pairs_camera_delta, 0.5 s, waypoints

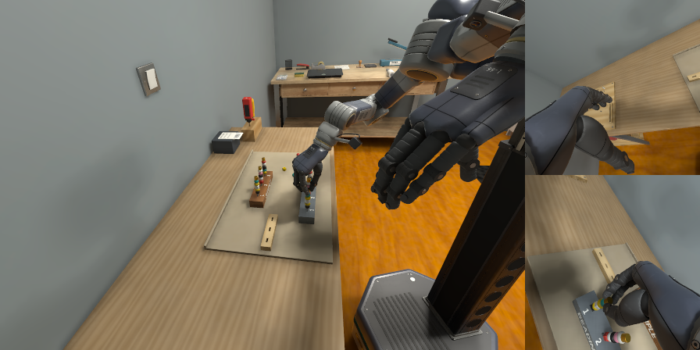R 142 44 786, 8 84 54, -91 29 -30, 3, tips 15 36 124, 24 55 126, 6 54 125, -10 41 57, -21 40 52. L 204 7 316, 8 83 55, 98 -15 8, 96, tips 15 12 123, 21 -106 124, 4 -106 125, -13 -107 122, -28 -104 102. Base. Camera 1402, -8 -83 -55

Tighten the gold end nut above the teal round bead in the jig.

R: position x=-1 y=+1 z=-1 rotation rx=+5.7 ry=+51.3 rz=+33.3 grip=-3 thumb thumb_x=+2 thumb_y=+11 thumb_z=-3 index index_x=-2 index_y=-8 index_z=-3 middle middle_x=+0 middle_y=-4 middle_z=-2 ring ring_x=-1 ring_y=+1 ring_z=-1 little little_x=+0 little_y=+1 little_z=-1 | L: position x=+0 y=+1 z=+0 rotation rx=+0.0 ry=+0.0 rz=+0.0 | base forward=+0 left=+0 turn_left=+0.0
